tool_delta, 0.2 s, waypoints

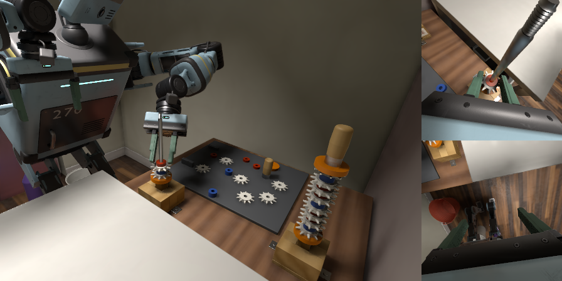R -374 202 538, 0 100 0, -56 0 -83, 110. L -106 308 518, -1 70 -71, -100 0 2, 36. Base. Camera 1208, 3 43 90, 100 -7 0

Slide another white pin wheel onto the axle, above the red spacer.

R500500500 L479491464501500500510 B500500500
